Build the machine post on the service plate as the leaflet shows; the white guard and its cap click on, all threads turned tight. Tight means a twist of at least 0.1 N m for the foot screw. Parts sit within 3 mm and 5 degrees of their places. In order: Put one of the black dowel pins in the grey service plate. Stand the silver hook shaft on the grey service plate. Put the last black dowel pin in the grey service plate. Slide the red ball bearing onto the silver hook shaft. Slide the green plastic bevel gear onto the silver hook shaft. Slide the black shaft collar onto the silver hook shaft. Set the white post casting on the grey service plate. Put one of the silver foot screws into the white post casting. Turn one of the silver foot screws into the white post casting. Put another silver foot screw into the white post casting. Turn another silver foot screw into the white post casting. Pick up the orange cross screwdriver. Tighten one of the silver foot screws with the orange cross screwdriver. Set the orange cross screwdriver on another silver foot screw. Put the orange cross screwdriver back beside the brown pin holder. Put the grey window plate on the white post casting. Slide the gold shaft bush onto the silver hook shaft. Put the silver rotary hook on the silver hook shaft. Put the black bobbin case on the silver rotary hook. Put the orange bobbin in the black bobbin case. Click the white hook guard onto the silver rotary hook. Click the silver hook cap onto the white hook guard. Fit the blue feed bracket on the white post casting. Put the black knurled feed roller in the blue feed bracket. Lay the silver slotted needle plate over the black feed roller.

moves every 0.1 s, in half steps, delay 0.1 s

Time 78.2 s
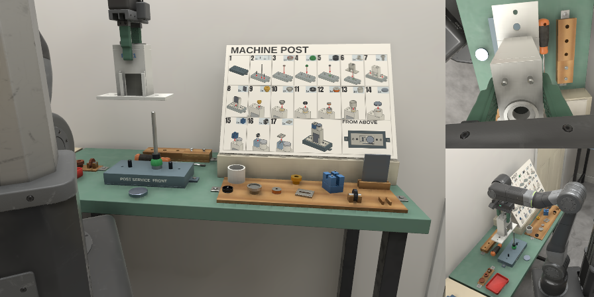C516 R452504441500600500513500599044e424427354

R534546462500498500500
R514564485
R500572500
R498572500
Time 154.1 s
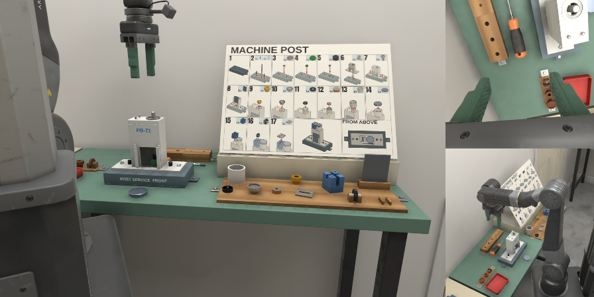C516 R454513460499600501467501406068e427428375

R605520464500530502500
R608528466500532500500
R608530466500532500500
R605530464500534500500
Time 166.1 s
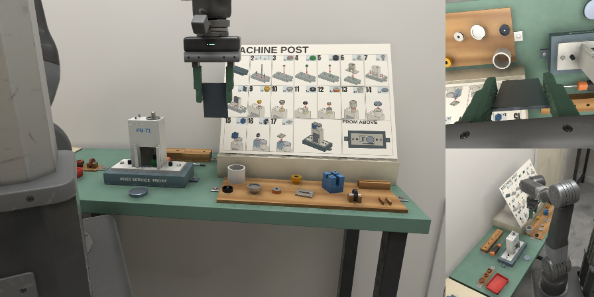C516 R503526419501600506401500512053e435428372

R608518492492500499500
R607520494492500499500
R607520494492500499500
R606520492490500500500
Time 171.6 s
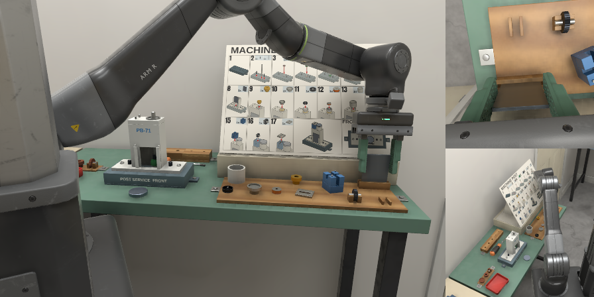C516 R587564414498599485401499511053e505472401

hold
hold
hold
R496492501508502499500
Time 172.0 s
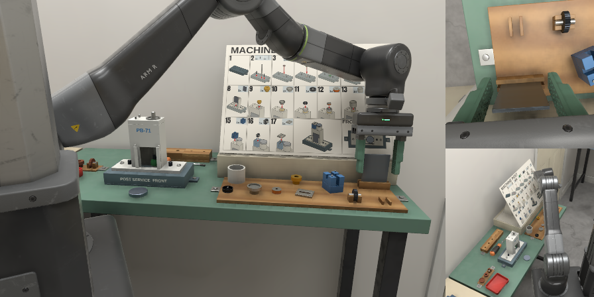C516 R587564414498599485401499511064e505472401

R496486501516502497500
R498482500522500496500
R498486502526500496500
R499484504524500496500
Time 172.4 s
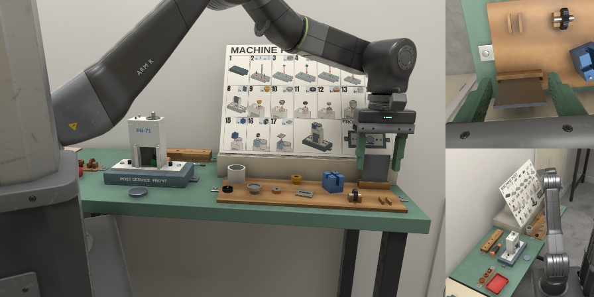C516 R587562414500600499401500512064e503467396

R498484502522500496500
R498488502514500498500
hold
R498498502502500500500
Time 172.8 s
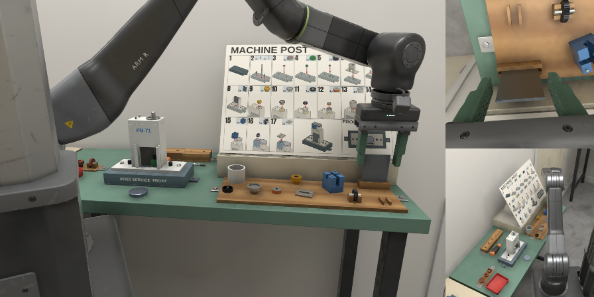C516 R587559415502600510401500512064e502465393

hold
hold
hold
hold
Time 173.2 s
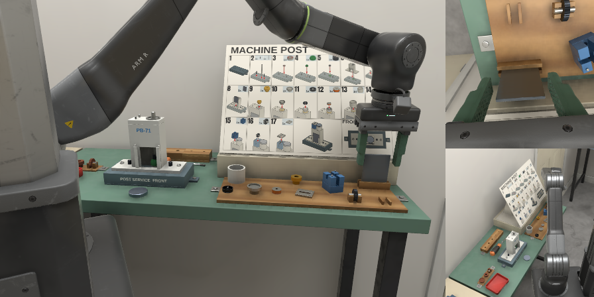C516 R587559415502599510401500512064e502465393

hold
hold
hold
hold
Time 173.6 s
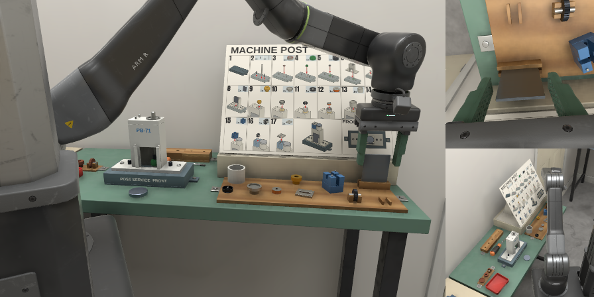C516 R587559415502599510401500512064e502465393

hold
hold
hold
R498498500500500500480
hold
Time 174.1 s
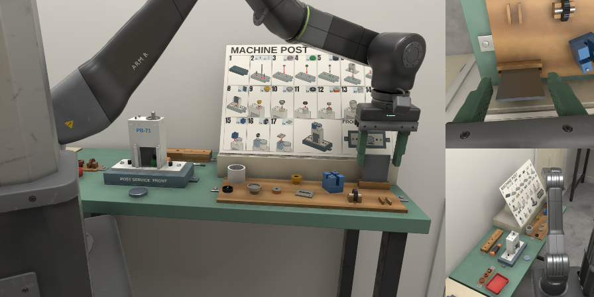C516 R587559415502599510401500512064e502465393

hold
hold
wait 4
R498484500
R498466500
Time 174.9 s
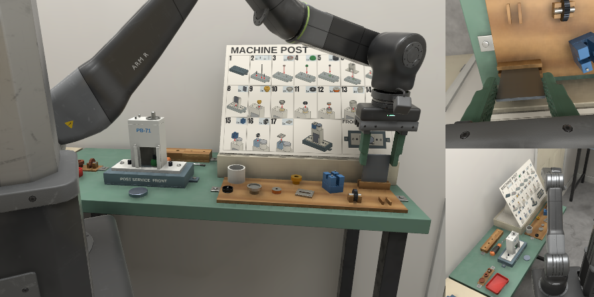C516 R587559415501599510401500512053e501464393

R494448501
R488438498
R466426494
R441420490
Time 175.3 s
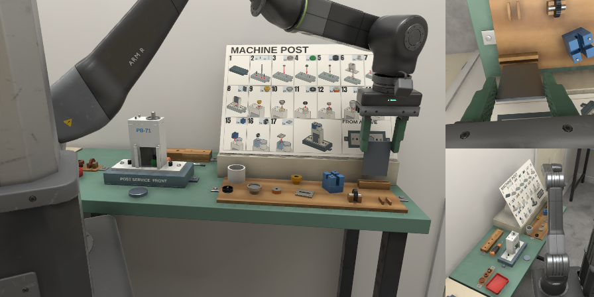C516 R586548414502599510401500512053e496458391

R417426488
R404438486
R397454489
R391466494
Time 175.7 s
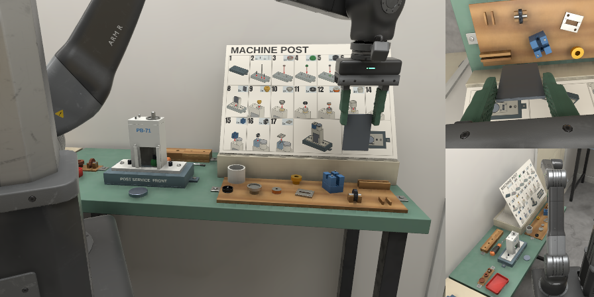C516 R568534412502599510401501512053e478444386

R387480501
R385490505
R386498507
R386498509
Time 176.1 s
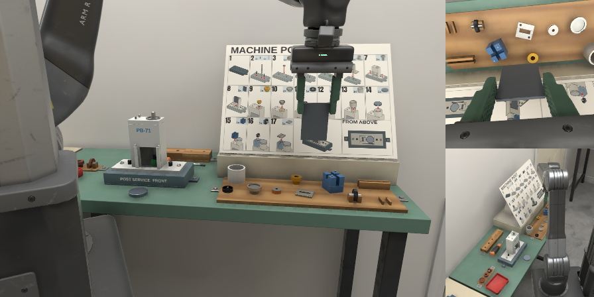C516 R544530412502599510401501512053e459434381

R386498509
R386498507
R386500507
R386498507500500502500
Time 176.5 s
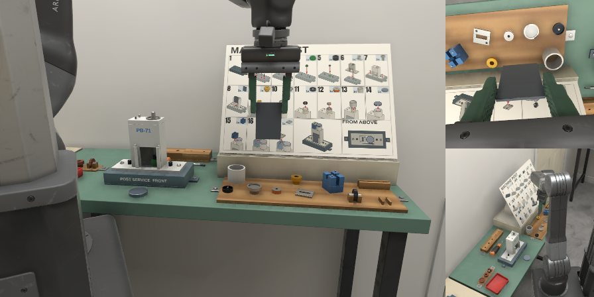C516 R520530414502599510401501512053e441429374

R386498507
R386498507
R384500510
R384500511
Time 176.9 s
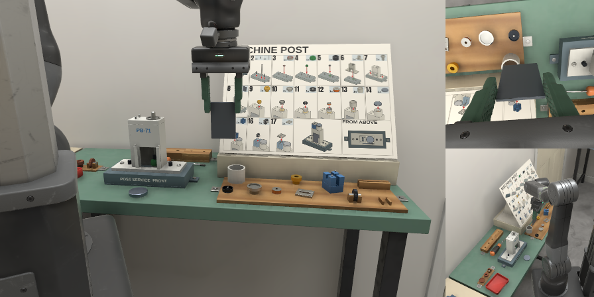C516 R496530416502599510401501512053e426427363

R387500515
R390500521
R399500525
R411500527
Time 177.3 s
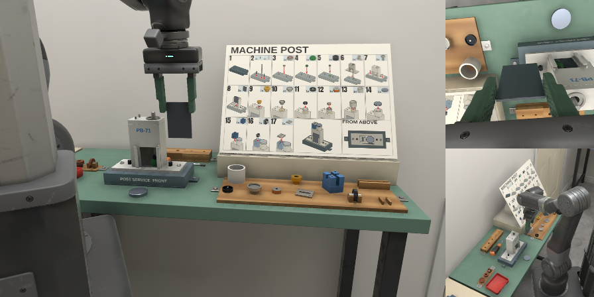C516 R472531419502599510401501512053e419428350

R431500526
R449500525
R463502522
R471502521
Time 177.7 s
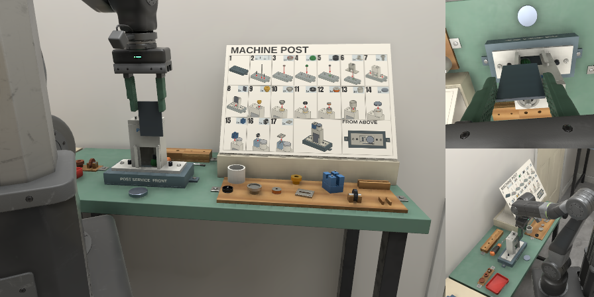C516 R459531424502599510401500512053e421429346

R484502513
R495500505
hold
hold
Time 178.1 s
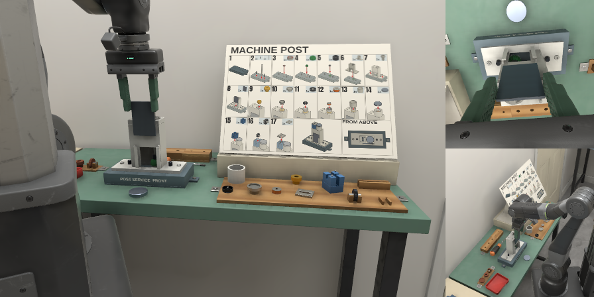C516 R456531426501599510401500512053e422428347

hold
hold
R500500500
hold
R500500500
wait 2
R500502500
R500506502502500502500
R502510502503502504500
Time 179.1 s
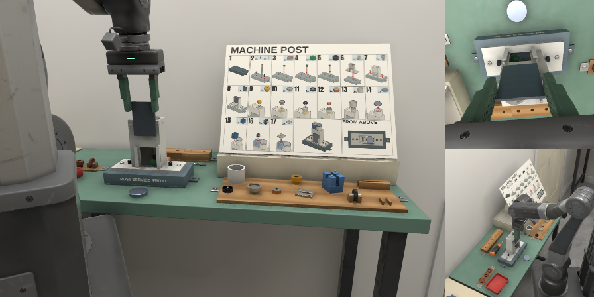C516 R456532427501599511401499512053e422428347

R502510502503502506500
R500510502505502505500
R500510502505500505500
R500512500503500506500
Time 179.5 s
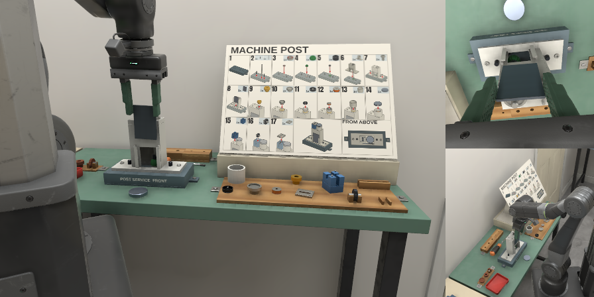C516 R457534427497599514401495513053e421428349

R502510502
R500510502
R498508502
R498508500
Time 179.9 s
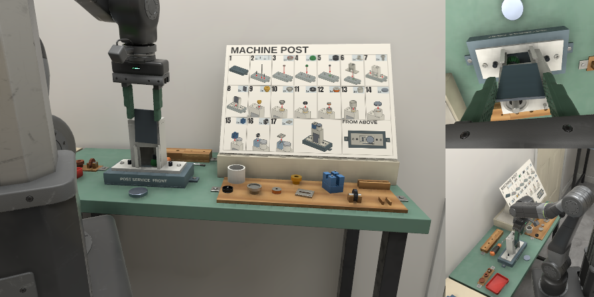C516 R457537427495599514401494513053e422428351

R500506500
hold
hold
R502500500
R502500500500500498500
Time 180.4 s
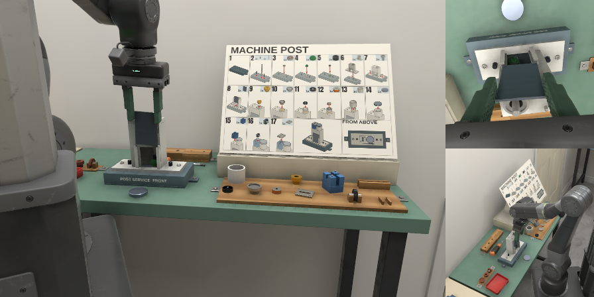C516 R457537427496599514401494513053e422428352

R500502500499500496500
R498504500499500494500
R496506501501500492500
R496506501499500492500
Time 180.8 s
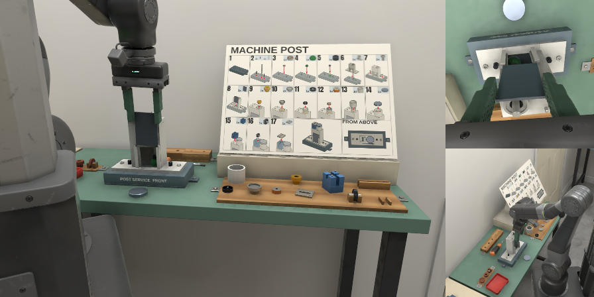C516 R457538427498599514401496513053e422428351

R496508501499500494500
R498508500499500496500
hold
hold
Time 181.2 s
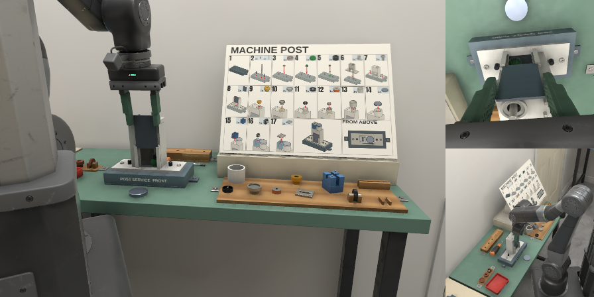C516 R457540427502599513401501513053e423428352

hold
R498510500498500500500
R498520502494500501500
R500524502
R500524500496500499500
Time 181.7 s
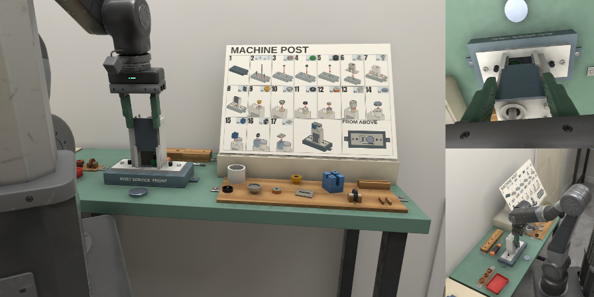C516 R456543428502599511401500513053e424427356

R498524500
R498526500498500500500
R500526498
R500522498
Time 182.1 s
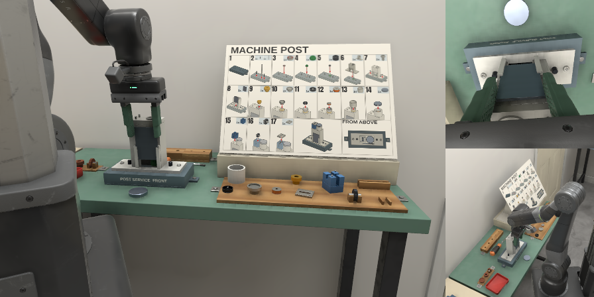C516 R456548428502600510401501513053e425427362

R500518498
R500514500
R500508500
hold
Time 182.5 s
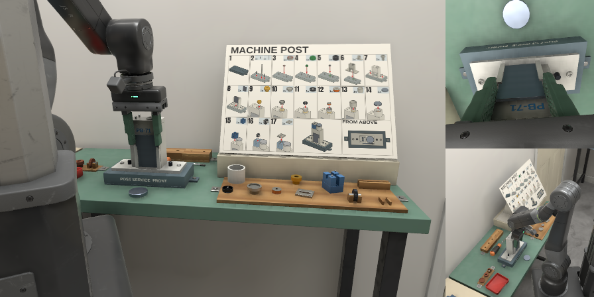C516 R457552428502600510401500513053e426427365

hold
R498500498500500500510
R498500498500500500509
hold
hold
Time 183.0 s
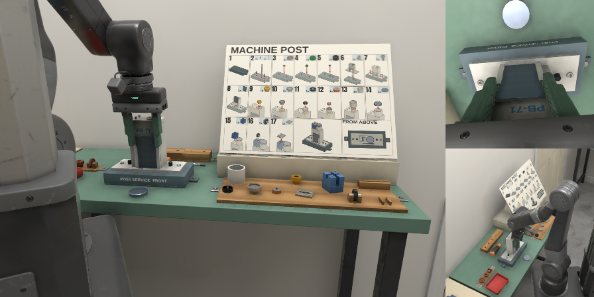C516 R456552427502600510401500513061e426427365

hold
hold
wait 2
R500480500
R500460500
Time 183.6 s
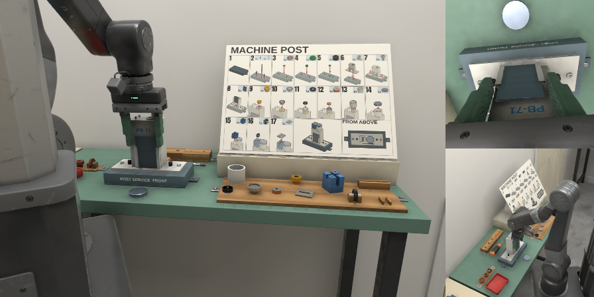C516 R456552427502600509401500513062e425427363

R500436500
R502418500
R516410499
R534418498498500500475
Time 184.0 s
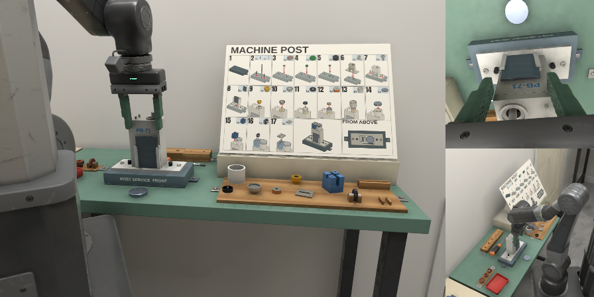C516 R457537427502600510401500513062e422428351

R565462499
R589508497496500501500
R601536497
R601542497496500499500
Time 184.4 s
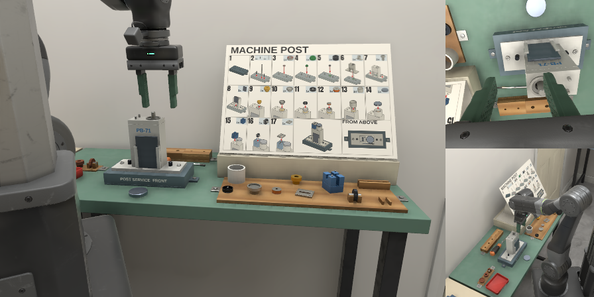C516 R472531427501600508401499513037e424427360

R599544495496500499500
R599546495496500499500
R601546495496500499500
R599544495
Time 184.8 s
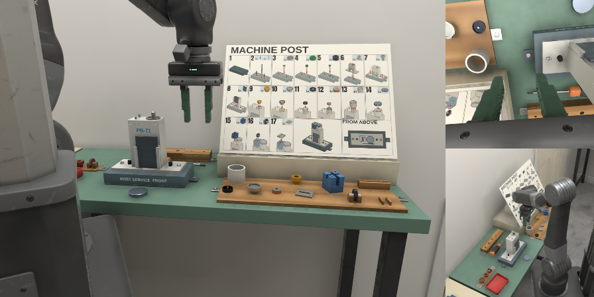C516 R493540426500600505401499513037e436429376

R599544495496500499500
R599544495
R599546495496500499500
R597544496
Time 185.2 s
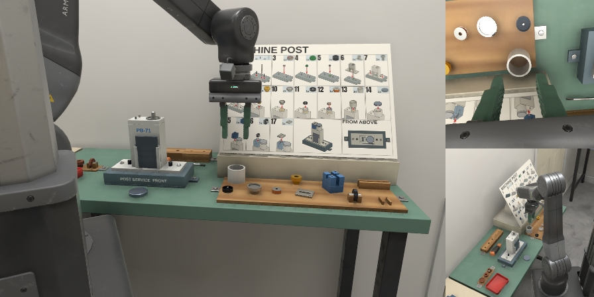C516 R515549425500600503401499513037e454434388

R597542496498498498500
R597542496498498498500
R588540495
R574536496498500498500
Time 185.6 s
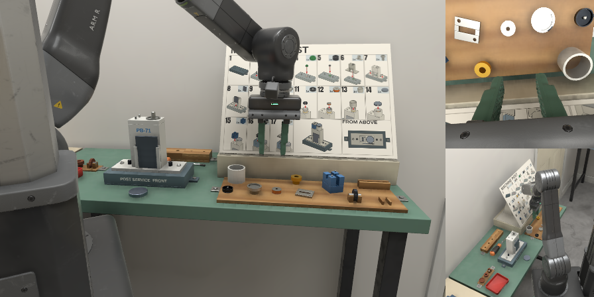C516 R535559424500600501401500512037e471443395

R548530498
R524526500
R508516499
R502504500
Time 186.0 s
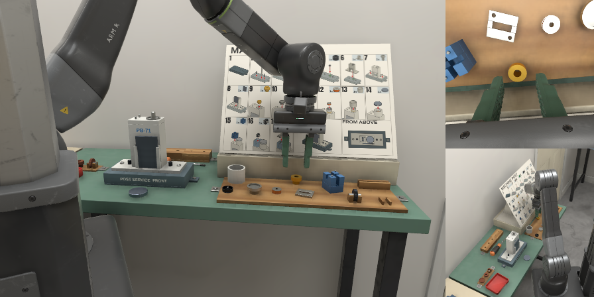C516 R545565423500600500401500512037e478447398

hold
hold
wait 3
R496498499
hold
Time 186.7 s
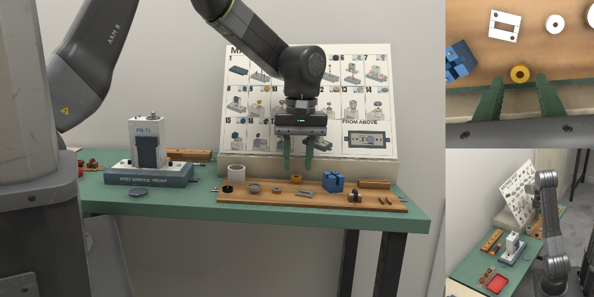C516 R545565423500600500401500512037e478447398

hold
hold
R498514500
R498528498
R498530498
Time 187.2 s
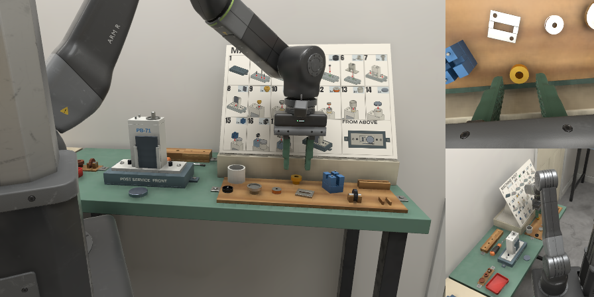C516 R545567423500600500401500512037e479448399

R498520498
R498510500
hold
hold
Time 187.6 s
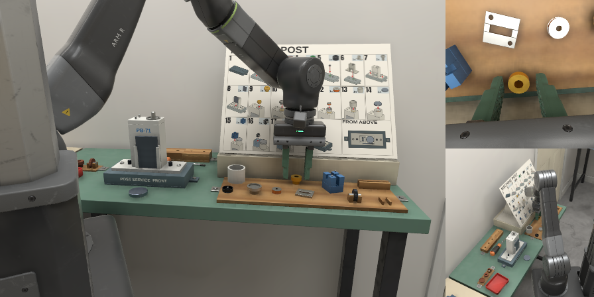C516 R545571423500600500401500512037e480450400

R498498498500500500478
hold
hold
hold
R498500500
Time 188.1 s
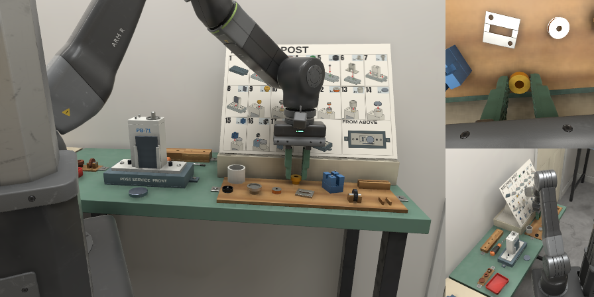C516 R545571423500600500401500512022e480449400

hold
hold
R498500500500500500490
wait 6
R492486501
R480472503
R455458508
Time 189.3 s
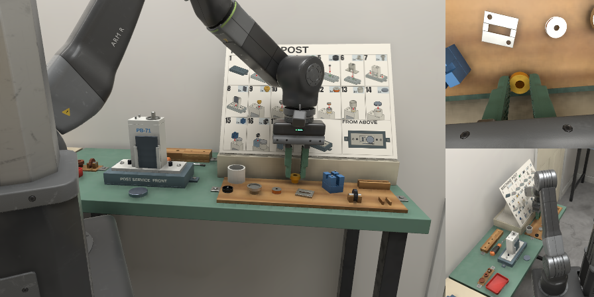C516 R543568424500600500401500512022e478448399

R431454510
R413450513
R405448514
R401448517
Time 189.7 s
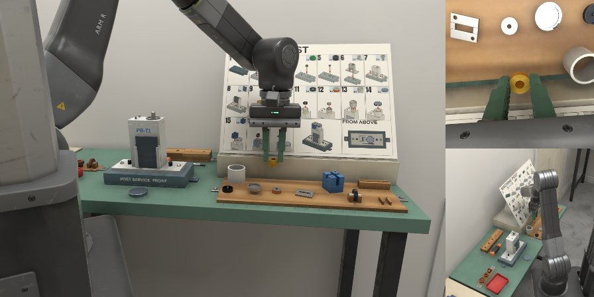C516 R526558426501600500401501512022e463439395

R401448517
R403448516
R401446515
R401446515
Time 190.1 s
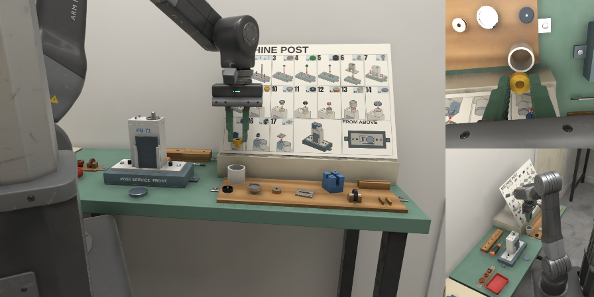C516 R505547430501600500401501512022e446432387

R401448517
R401448517
R401448517
R401446517
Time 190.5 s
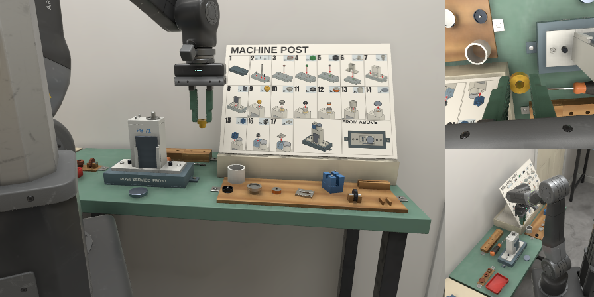C516 R485536433501600500401501512022e432428375

R403448516
R409452513
R419458514
R441474510
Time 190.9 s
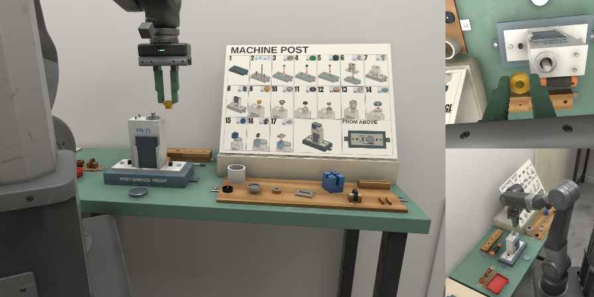C516 R466526436501600500401501512022e426427363

R463490508
R483498505
hold
hold
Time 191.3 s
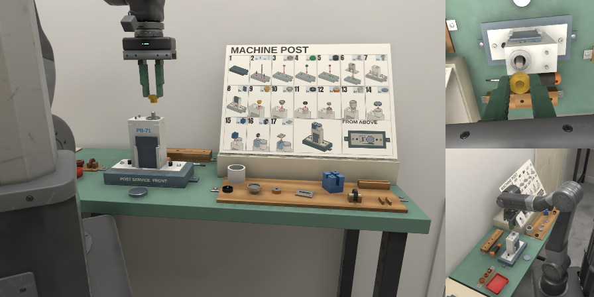C516 R461525438500600500401500512022e425427362

hold
hold
hold
R500500500
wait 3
R499504496
R499506492
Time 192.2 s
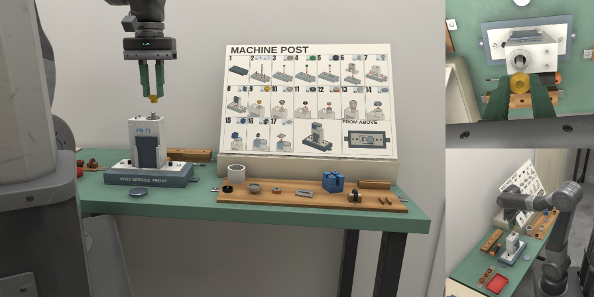C516 R461525437500600500401500512022e425427362

R499506492
R497506492
R497508492
R499508494
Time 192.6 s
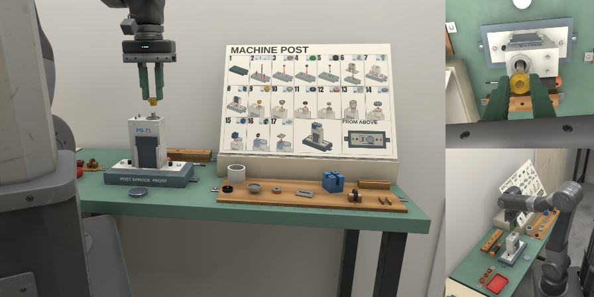C516 R461527436500600500401500512022e425427361

R499508496
R500510498
R498510500
R498510500
